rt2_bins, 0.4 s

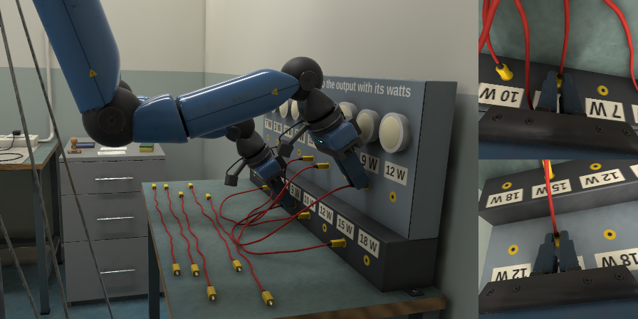R 622 -246 162, 57 1 -82, -1 100 0, 11. L 581 0 47, 57 0 -82, 1 100 0, 11. Base. Camera 187 -963 361, 27 94 -20, 96 -27 3

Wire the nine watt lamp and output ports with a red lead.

0 124 128 128 128 131 128 199 123 128 128 128 131 128 198 129 128 128
